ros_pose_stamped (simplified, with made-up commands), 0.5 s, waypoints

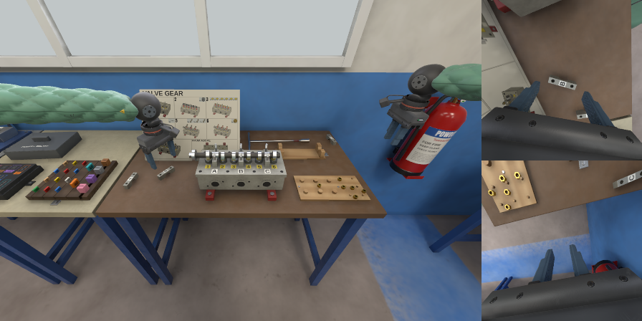R 733 -562 152, 0 0 -100, 100 -1 0, 31. L 699 294 83, 0 0 -100, -85 52 0, 82. Base. Head 0 39. Camera 147 -1 532, 77 0 -64, 0 -100 0
right_pose: {position: {x: 0.7330, y: -0.5624, z: 0.1519}, orientation: {x: 0.709, y: 0.705, z: 0.001, w: 0.002}}
right_gripper: {position: 0.0308}
left_pose: {position: {x: 0.6993, y: 0.2938, z: 0.0830}, orientation: {x: 0.488, y: -0.873, z: -0.001, w: 0.002}}
left_gripper: {position: 0.0818}
base: {forward: 0.0000, left: 0.0000, turn_left: 0.000}
head: {pan: 0.000, tilt: 0.682}

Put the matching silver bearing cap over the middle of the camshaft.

right_pose: {position: {x: 0.7332, y: -0.5627, z: 0.1517}, orientation: {x: 0.709, y: 0.705, z: 0.001, w: 0.002}}
left_pose: {position: {x: 0.7016, y: 0.3050, z: 0.0611}, orientation: {x: 0.460, y: -0.888, z: 0.000, w: 0.000}}
